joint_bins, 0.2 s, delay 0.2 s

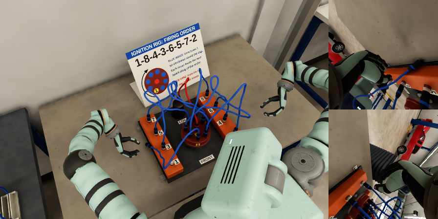R joints 85 92 -113 77 -64 123 -76, 363 -423 158, 21 81 -54, -98 14 -16, 23, tips 13 22 105, 20 57 105, 5 57 105. L joints 95 44 -116 63 -58 105 -88, 476 146 102, -28 -83 -48, 67 -52 52, 22, tips 13 -22 104, 20 -57 105, 6 -56 105. Torso joints 261. Base. Camera 3 212 1052, 52 -22 -83, -43 -90 -3

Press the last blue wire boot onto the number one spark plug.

128 128 128 128 128 128 128 71 128 128 128 128 128 128 128 128 128 128 129 129 130 128 126 129 71 128 128 128 128 128 128 128 128 128 128 128 128 128
